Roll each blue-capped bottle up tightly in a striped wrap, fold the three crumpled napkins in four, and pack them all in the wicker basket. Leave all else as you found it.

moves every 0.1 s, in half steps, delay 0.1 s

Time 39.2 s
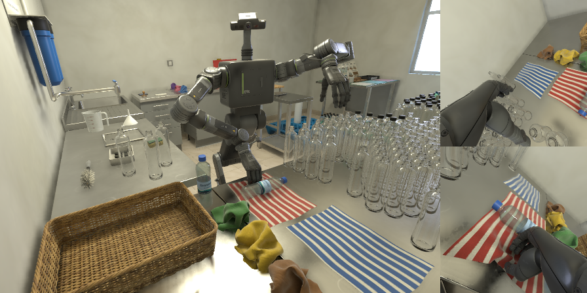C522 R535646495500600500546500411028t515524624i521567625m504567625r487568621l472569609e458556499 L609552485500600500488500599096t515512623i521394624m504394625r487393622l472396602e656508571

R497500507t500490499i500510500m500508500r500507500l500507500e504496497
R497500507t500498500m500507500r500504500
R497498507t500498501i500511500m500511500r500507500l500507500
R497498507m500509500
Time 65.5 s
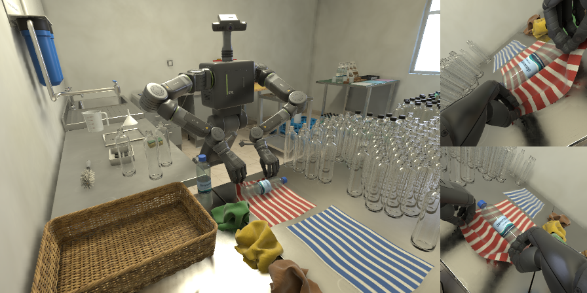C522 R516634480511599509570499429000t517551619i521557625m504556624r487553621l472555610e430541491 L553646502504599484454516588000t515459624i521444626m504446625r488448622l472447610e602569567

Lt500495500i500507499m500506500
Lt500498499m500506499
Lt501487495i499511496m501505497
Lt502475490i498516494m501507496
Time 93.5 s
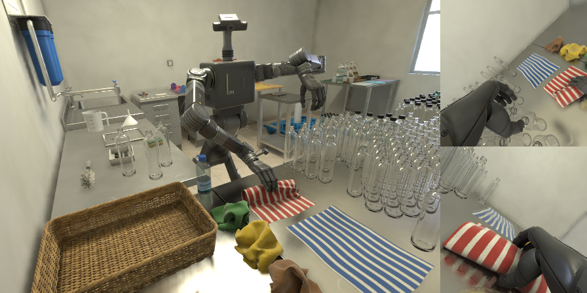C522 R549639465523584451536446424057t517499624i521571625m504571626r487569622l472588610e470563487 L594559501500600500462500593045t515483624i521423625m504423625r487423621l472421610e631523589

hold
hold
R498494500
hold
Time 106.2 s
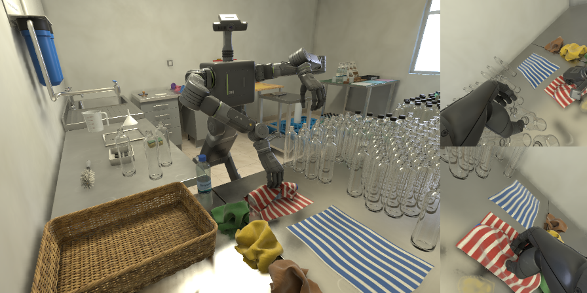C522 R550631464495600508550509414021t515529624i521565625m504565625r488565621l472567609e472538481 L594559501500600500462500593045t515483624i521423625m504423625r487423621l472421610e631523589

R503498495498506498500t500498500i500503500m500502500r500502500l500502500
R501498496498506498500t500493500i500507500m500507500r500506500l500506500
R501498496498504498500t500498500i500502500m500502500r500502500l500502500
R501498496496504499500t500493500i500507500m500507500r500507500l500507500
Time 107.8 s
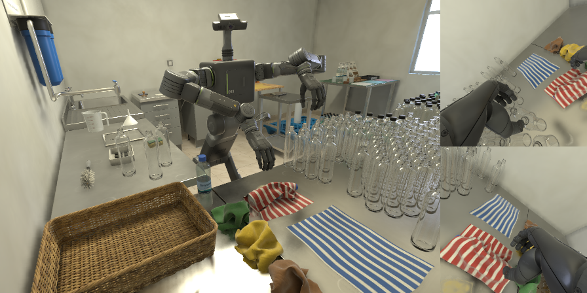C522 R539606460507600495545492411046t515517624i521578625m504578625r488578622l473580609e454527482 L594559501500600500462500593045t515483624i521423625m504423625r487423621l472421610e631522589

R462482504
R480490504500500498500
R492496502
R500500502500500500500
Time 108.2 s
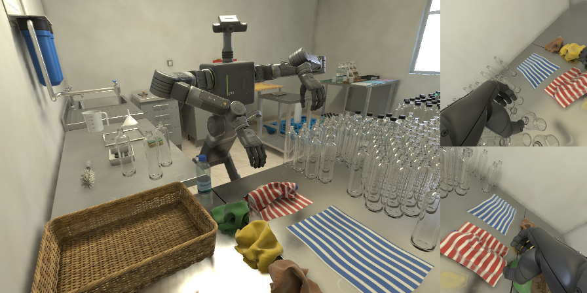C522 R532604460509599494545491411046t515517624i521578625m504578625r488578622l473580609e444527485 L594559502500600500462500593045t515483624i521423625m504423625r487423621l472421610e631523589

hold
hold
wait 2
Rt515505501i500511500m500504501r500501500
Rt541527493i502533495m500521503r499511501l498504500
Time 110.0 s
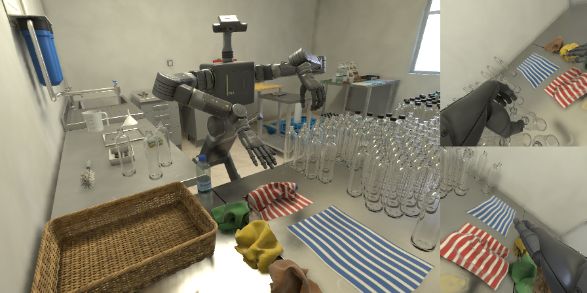C522 R535607462510599488544485411030t556604574i527644597m504653602r483644598l461620589e447530484 L594559501500600500462500593045t515483624i521423625m504423625r487423621l472421610e631523589

R540554535471504489500t499500500e569562490
R537560533471504489500t497501500e575566495
R533562532474502491500t496501500e570570502
R526566529476502491500t499500500e561574508
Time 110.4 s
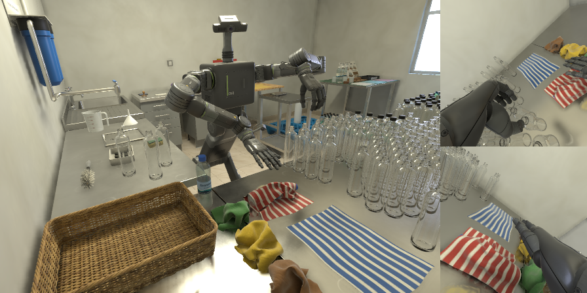C522 R542618468516594469540465415030t556604574i527644596m504653602r483644598l461620589e459542482 L594559501500600500462500593045t515483624i521423625m504423625r487423621l472421610e631523588

R519570525478502490500e558576515
R513574522480502492500
R509572516482500493500t501500500
R505570513487500495500
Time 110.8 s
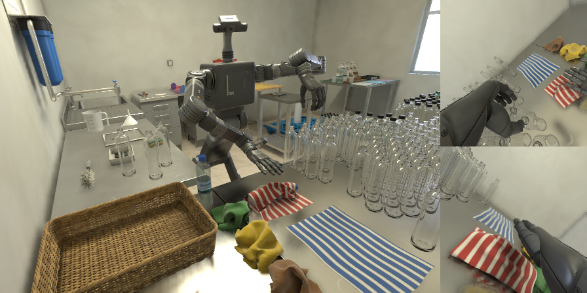C522 R547632472521587455536450421030t555604574i527644596m504653602r483644598l461620589e471556484 L594559502500600500462500593045t515483624i521423625m504423625r487423621l472421610e631523588

R502564510491500496500e508566527
R499548506493500497500
R497534505495500497500
R498516502
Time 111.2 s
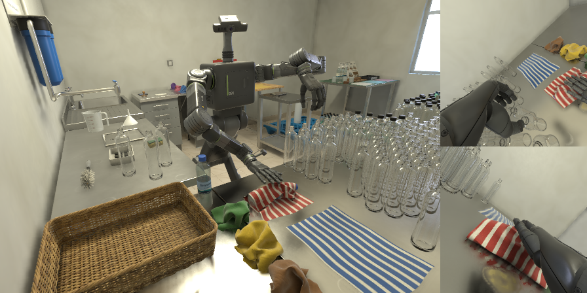C522 R548645474524583449535444425030t556604574i527644596m504653602r483644598l461620589e473569489 L594559502500600500462500593045t515483624i521423625m504423625r487423621l472421610e631523589

hold
hold
hold
R500502502
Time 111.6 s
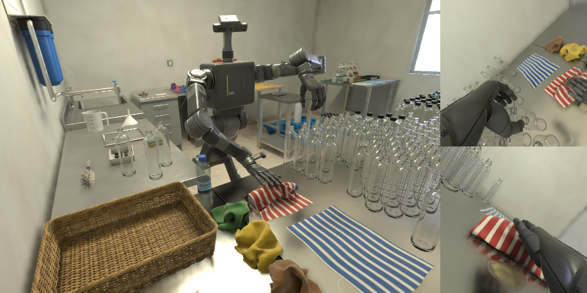C522 R548647474525582448534442426030t556604574i527644596m504653602r483644598l461620589e474571490 L594559502500600500462500593045t515483624i521423625m504423625r487423621l472421610e631523589

R500504502
R500504502
hold
hold
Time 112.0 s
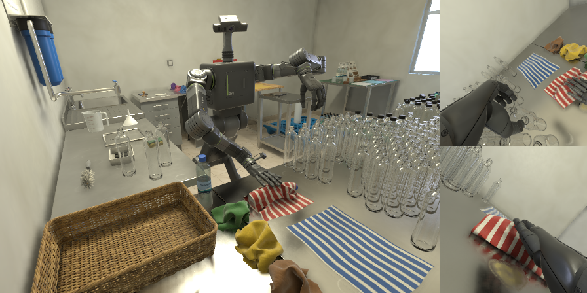C522 R548648474525582448534442426030t556604574i527644596m504653602r483644598l461620589e474572491 L594559502500600500462500593045t515483624i521423625m504423625r487423621l472421610e631523589

hold
R498502502
R498506502
hold
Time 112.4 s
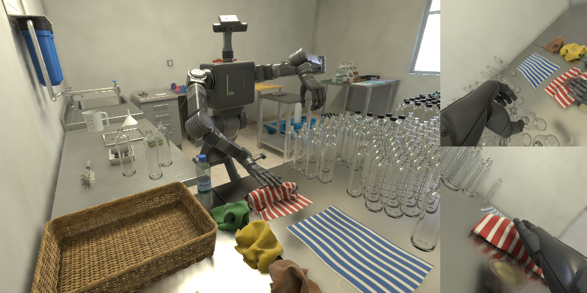C522 R548648474525582448534443426030t556604574i527644596m504653602r483644598l461620589e474572491 L594559502500600500462500593045t515483624i521423625m504423625r487423621l472421610e631523589

hold
hold
R498502500
R498504500
R500504500
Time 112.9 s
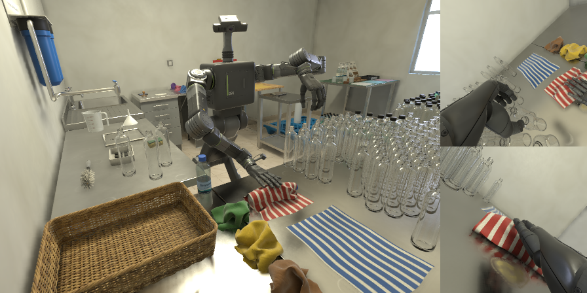C522 R548649474525582448534443426030t556604574i527644596m504653602r483644598l461620589e474573491 L594559502500600500462500593045t515483624i521423625m504423625r487423621l472421610e631523589

hold
hold
R498498502
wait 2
R498502502
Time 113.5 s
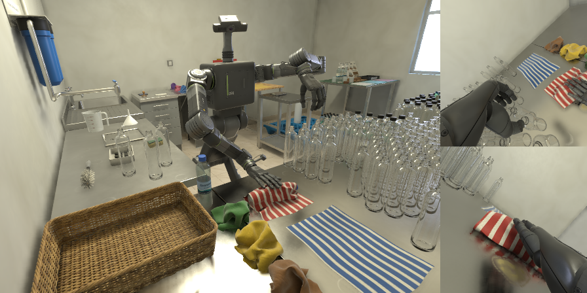C522 R548650474525582448534443426030t556604574i527644596m504653602r483644598l461620589e474573491 L594559502500600500462500593045t515483624i521423625m504423625r487423621l472421610e631523589

R498504502
R500504502
hold
Rl499503496
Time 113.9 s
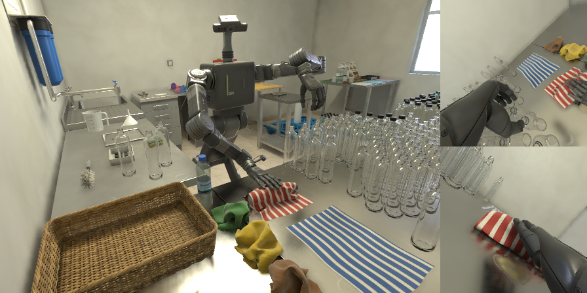C522 R548651474525582448534442426030t556604574i527644596m504653602r483644598l461621588e475574492 L594559502500600500462500593045t515483624i521423625m504423625r487423621l472421610e631523589

hold
Rl499500499
Rl500499500
R498500500
R498506500l499503496
Rl499504494
hold
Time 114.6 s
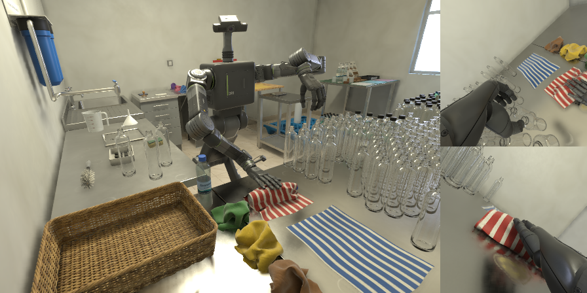C522 R548651474524582448534442426030t556604574i527644596m504653602r483644598l461622587e475574492 L594559502500600500462500593045t515483624i521423625m504423625r487423621l472421610e631523589

Rl499500498
Rl499500497
hold
Rl499502495
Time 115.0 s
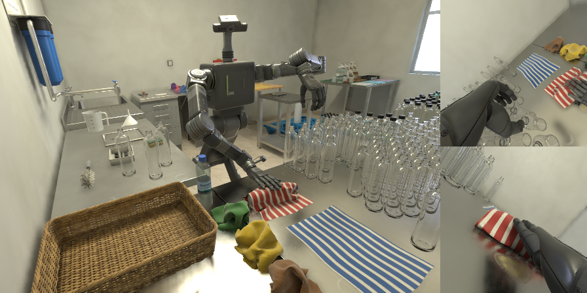C522 R548652474524582448534442426030t556604574i527644596m504653602r483644598l460623585e475574492 L594559502500600500462500593045t515483624i521423625m504423625r487423621l472421610e631523588

Rl500502498
R500498502
Rl500500502
Rl500498503
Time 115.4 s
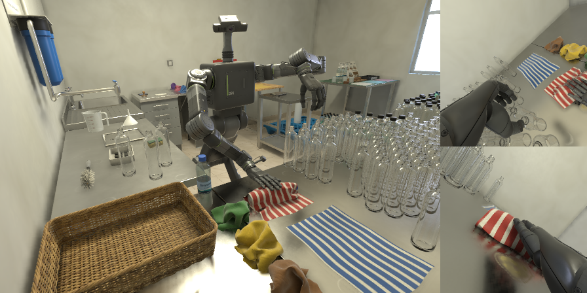C522 R548652474525582448534443426030t556604574i527644596m504653602r483644598l460625582e475574492 L594559502500600500462500593045t515483624i521423625m504423625r487423621l472421610e631523588

hold
Rl501498502
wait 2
Rl500499502
hold
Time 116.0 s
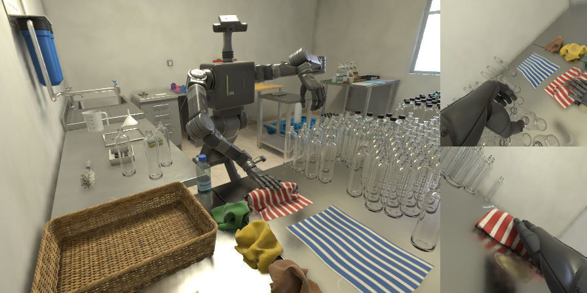C522 R548652474524582448534442426030t556604574i527644596m504653602r483644598l460623584e475575492 L594559502500600500462500593045t515483624i521423625m504423625r487423621l472421610e631523588

hold
hold
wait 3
R501498496l500498501
R504498489
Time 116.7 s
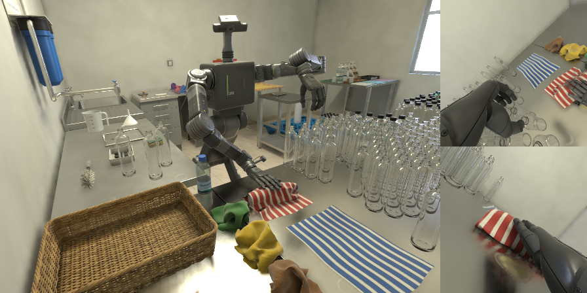C522 R548652474524582448534442426030t556604574i527644596m504653602r483644598l460623585e475575492 L594559502500600500462500593045t515483624i521423625m504423625r487423621l472421610e631523589

R509498482
R510500478l500499502e509492496
R510500478
R510498478
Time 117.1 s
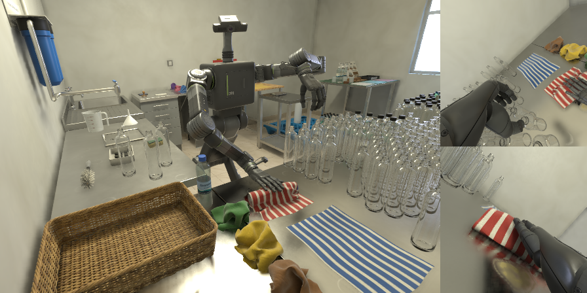C522 R550652470525582448534442426029t556604573i527644596m504653602r483644598l460623585e476574492 L594559502500600500462500593045t515483624i521423625m504423625r487423621l472421610e631523588

R510500478
R510500478t500499502
R510500478
R510500478t500499502
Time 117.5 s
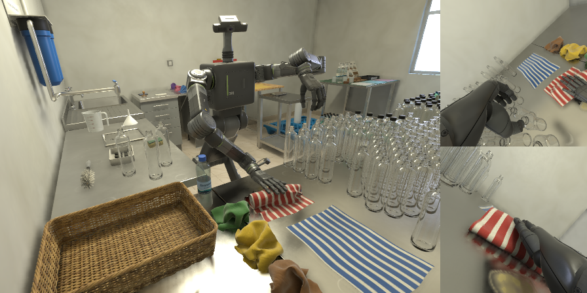C522 R552652465525582448534442426029t556605573i527644596m504653602r483644598l460622586e477573491 L594559502500600500462500593045t515483624i521423625m504423625r487423621l472421610e631523588

R508502480t500498503l500500499
R507502484t501498503
Rl500501499
Rt500499502
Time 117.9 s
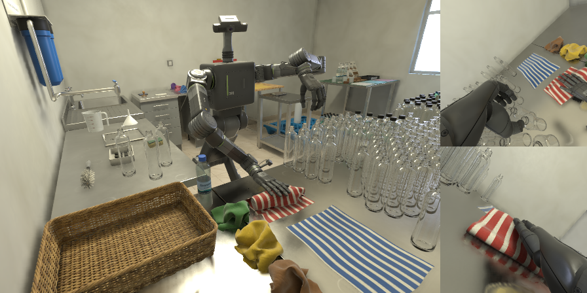C522 R554652461525582448534442426030t556604574i527644596m504653602r483644598l460622585e478573491 L594559502500600500462500593045t515483624i521423625m504423625r487423621l472421610e631523588

R498500500t501499502
Rt501498502
hold
Rt500499501
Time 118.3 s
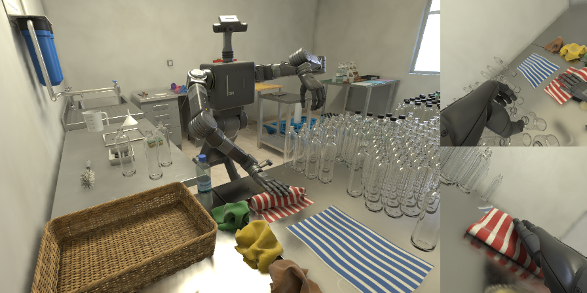C522 R554652461525582448534442426031t556603575i527644596m504653602r483644598l460623585e478573492 L594559502500600500462500593045t515483624i521423625m504423625r487423621l472421610e631523588

Rt499500501
hold
hold
Rt499500500
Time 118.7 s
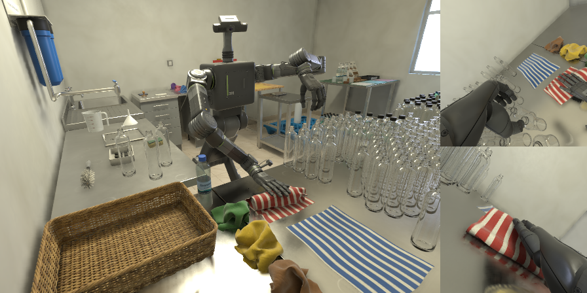C522 R554652461525582448534442426031t556603575i527644596m504653602r483644598l460623585e478573492 L594559502500600500462500593045t515483624i521423625m504423625r487423621l472421610e631523588

hold
R500498498t499500500
R503498493e508494498
R505498487t498501501
R509498482
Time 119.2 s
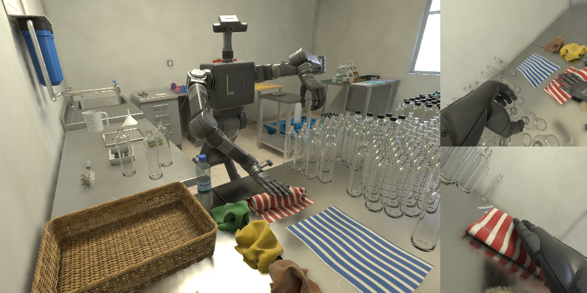C522 R554652460525582448534442426030t556603574i527644596m504653602r483644598l460623585e478572491 L594559502500600500462500593045t515483624i521423625m504423625r487423621l472421610e631523588

R510498478
R511498475t499500501
R511496475
R512496477
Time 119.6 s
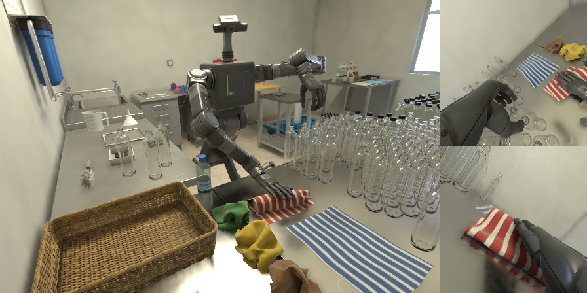C522 R556652456525582448534442426029t555605574i527644596m504653602r483644598l460623585e480572491 L594559502500600500462500593045t515483624i521423625m504423625r487423621l472421610e631523588

R511498475t501499501
R511498475e516494501
R510498478
R511496475t501499501
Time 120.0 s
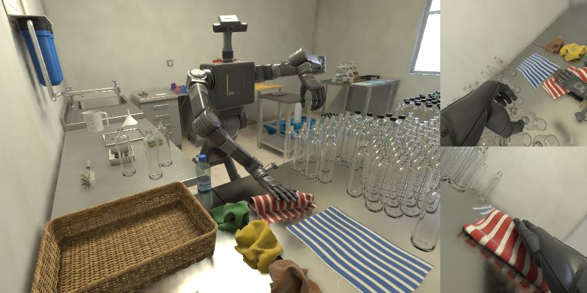C522 R559651451525582448534442426030t556604574i527644596m504653602r483644598l460623585e482572492 L594559502500600500462500593045t515483624i521423625m504423625r487423621l472421610e631523588

R510498478
R508498480
R507498484
Rt499500501
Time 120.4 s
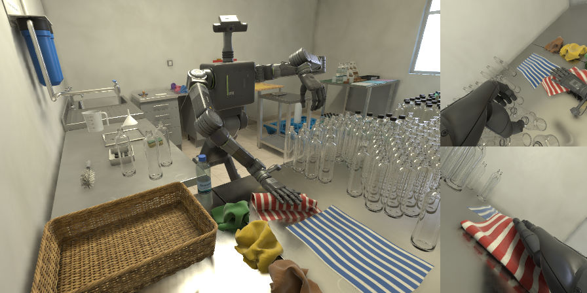C522 R561651446525582448534442426030t556604574i527644596m504653602r483644598l460623585e484571492 L594559502500600500462500593045t515483624i521423625m504423625r487423621l472421610e631523589

R502498498
hold
Rt501499501
hold
Rt501499500
hold
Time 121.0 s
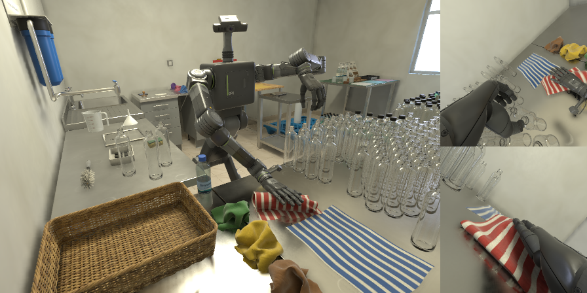C522 R561651445525582448534442426030t557603575i527644596m504653602r483644598l460623585e484571492 L594559502500600500462500593045t515483624i521423625m504423625r487423621l472421610e631523589

Rt499500500
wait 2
Rt499500501
hold
Rt498500501
R498496502
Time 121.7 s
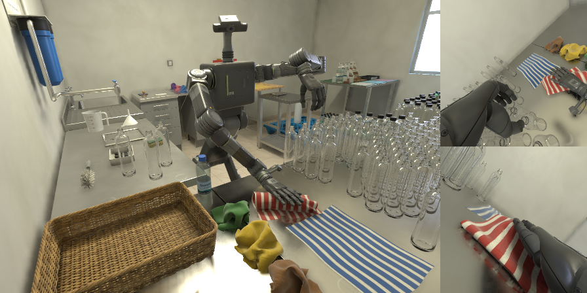C522 R561651445525582448534442426030t556604574i527644596m504653602r483644598l460623585e484571492 L594559502500600500462500593045t515483624i521423625m504423625r487423621l472421610e631523589

R498486502
R498474500t499500500
R498456502t500501500
R496442503t501500499e485460478
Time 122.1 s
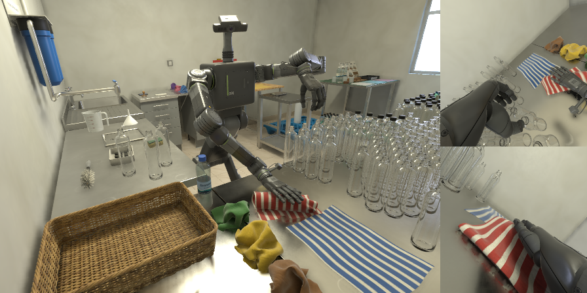C522 R561648445525582448534443426030t554604575i527644596m504653602r483644598l460623585e483570491 L594559501500600500462500593045t515483624i521423625m504423625r487423621l472421610e631523589

R495432507
R493428507502500502500
R486428509507500503500t501500500
R477426509511502504500e463440477
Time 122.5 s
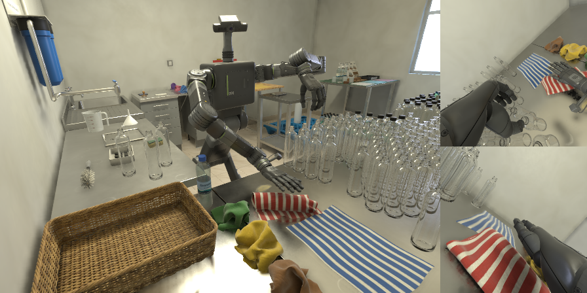C522 R560635447524582449535443425030t555604574i527644596m504653602r483644598l460623585e479562487 L594559502500600500462500593045t515483624i521423625m504423625r487423621l472421610e631523589

R466432513514502507500e455434479
R460434514518502509500e454438483
R452442516522504510500e444438487
R450444514525504511500
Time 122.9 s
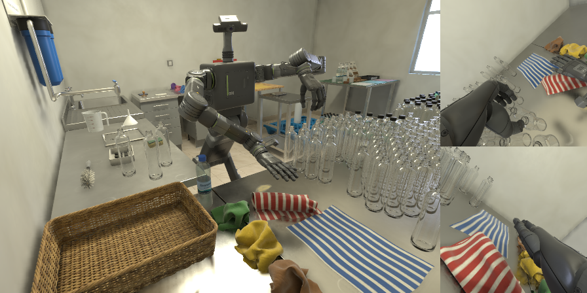C522 R553622449519588458536453419030t556604574i527644596m504653602r483644598l460623585e470550483 L594559502500600500462500593045t515483624i521423625m504423625r487423621l472421610e631523589

R450452514523504512500
R455458511520504510500
R464470511518502509500
R473478509513502505500
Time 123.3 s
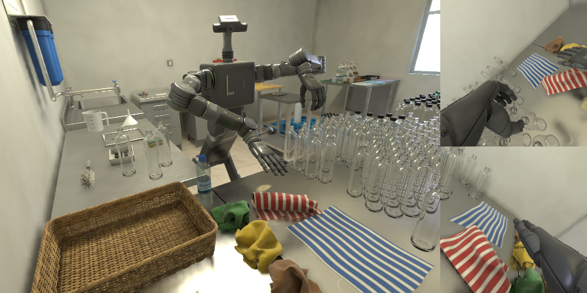C522 R543614452512595471536469412030t556604574i527644596m504653602r483644598l460623585e459539482 L594559502500600500462500593045t515483624i521423625m504423625r487423621l472421610e631523589

R485488505509502502500
hold
hold
hold
